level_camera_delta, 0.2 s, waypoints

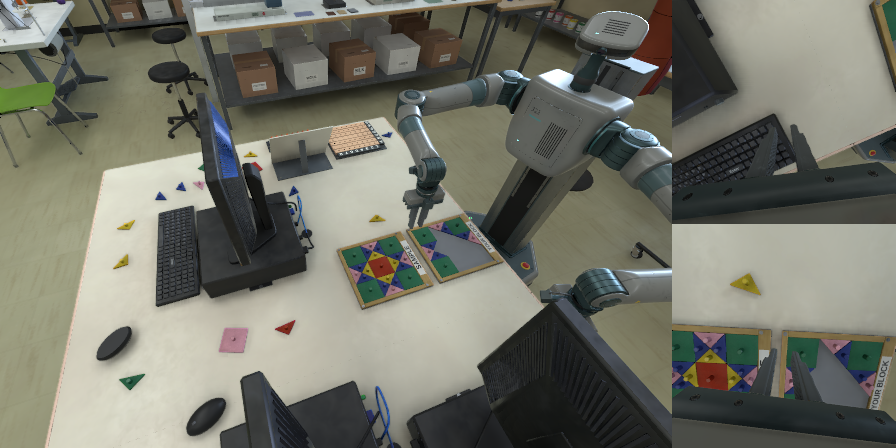R 300 875 747, 0 100 0, 97 0 25, 26. L 589 869 335, 0 100 0, -2 0 100, 26. Base. Camera 959, 0 76 65, 100 0 0

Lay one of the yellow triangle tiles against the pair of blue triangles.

R446500541500507500500 L500500500500500500500 B500500500
